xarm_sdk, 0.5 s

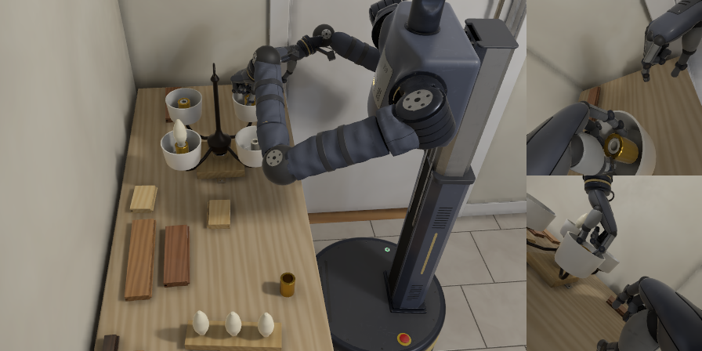R 393 -324 963, 47 24 -85, 76 38 53, 32, tips 15 14 124, 15 79 126, 6 44 74, -10 40 66, -21 39 60. L 454 -170 996, 0 0 -100, -57 82 0, 8, tips -4 -31 124, 32 -62 126, 6 -45 69, -10 -42 61, -22 -41 56. Base. Camera 389 1093 1894, 2 -72 -69, -100 -3 0
right.set_servo_cartesian([392.7, -324.4, 962.6, 148.0, -0.1, 116.5])
right.set_gripper_position(284)
right.move_thumb(15.2, 14.4, 124.1)
right.move_index(15.3, 79.4, 125.5)
right.move_middle(6.3, 43.6, 74.4)
right.move_ring(-9.9, 40.4, 66.0)
right.move_little(-21.5, 39.3, 59.7)
left.set_servo_cartesian([454.5, -169.7, 996.4, -179.8, 0.0, -145.5])
left.set_gripper_position(67)
left.move_thumb(-4.3, -31.0, 123.9)
left.move_index(32.0, -62.0, 125.5)
left.move_middle(6.5, -45.2, 69.2)
left.move_ring(-9.6, -42.5, 61.3)
left.move_little(-21.6, -40.9, 55.9)
base.move(0.0, 0.0, 0.0)

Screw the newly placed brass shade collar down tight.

right.set_servo_cartesian([392.9, -324.5, 962.4, 148.0, -0.1, 116.5])
right.move_thumb(15.4, 14.3, 124.1)
right.move_middle(6.1, 43.5, 74.6)
right.move_ring(-10.0, 40.2, 65.5)
right.move_little(-21.1, 39.6, 59.6)
left.set_servo_cartesian([454.6, -169.7, 996.0, -179.8, 0.0, -145.6])
left.set_gripper_position(208)
left.move_thumb(12.7, -20.2, 124.0)
left.move_index(15.2, -73.3, 125.3)
left.move_middle(6.4, -45.3, 68.5)
left.move_ring(-9.7, -42.4, 60.5)
left.move_little(-21.4, -40.9, 56.0)
base.move(0.3, 0.0, 0.0)
